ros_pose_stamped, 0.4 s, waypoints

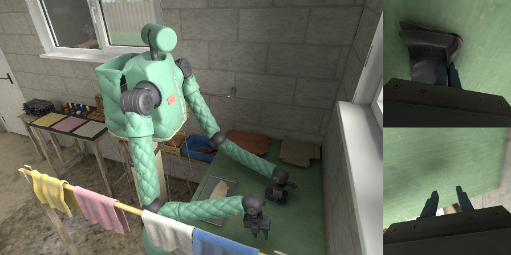R 724 -357 941, 27 0 -96, 96 1 27, 41. L 773 0 819, 0 6 -100, 1 -100 -6, 4. Base. Camera 729 -1071 1974, -35 77 -53, 92 38 -6
right_pose: {position: {x: 0.7238, y: -0.3572, z: 0.9414}, orientation: {x: 0.698, y: 0.703, z: 0.098, w: 0.097}}
right_gripper: {position: 0.0405}
left_pose: {position: {x: 0.7729, y: -0.0001, z: 0.8185}, orientation: {x: -1.000, y: -0.003, z: -0.001, w: 0.030}}
left_gripper: {position: 0.0044}
base: {forward: 0.0000, left: 0.0000, turn_left: 0.000}

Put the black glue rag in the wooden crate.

right_pose: {position: {x: 0.7238, y: -0.3550, z: 0.9439}, orientation: {x: 0.698, y: 0.703, z: 0.098, w: 0.098}}
left_pose: {position: {x: 0.7728, y: 0.0049, z: 0.8342}, orientation: {x: -1.000, y: -0.002, z: -0.002, w: 0.029}}
left_gripper: {position: 0.0020}
base: {forward: 0.0002, left: 0.0000, turn_left: 0.000}
